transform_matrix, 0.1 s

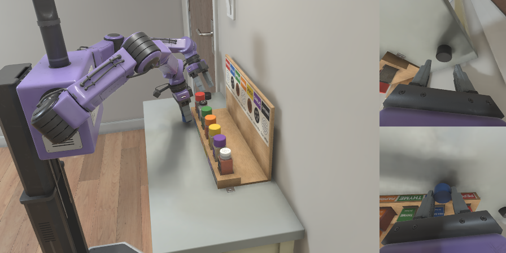R 452 145 48, 19 4 -98, -18 98 1, 40. L 579 397 60, 34 -39 -86, 76 66 0, 54. Base. Camera 340 -1089 660, 9 88 -47, 99 -13 -7
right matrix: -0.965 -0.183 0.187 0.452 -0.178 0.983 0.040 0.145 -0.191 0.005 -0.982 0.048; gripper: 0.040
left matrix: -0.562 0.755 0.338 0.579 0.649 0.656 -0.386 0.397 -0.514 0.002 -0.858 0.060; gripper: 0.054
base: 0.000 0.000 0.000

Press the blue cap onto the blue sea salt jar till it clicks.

right matrix: -0.966 -0.182 0.185 0.458 -0.178 0.983 0.040 0.143 -0.190 0.005 -0.982 0.100; gripper: 0.030
left matrix: -0.561 0.755 0.339 0.579 0.649 0.656 -0.386 0.397 -0.514 0.003 -0.858 0.060
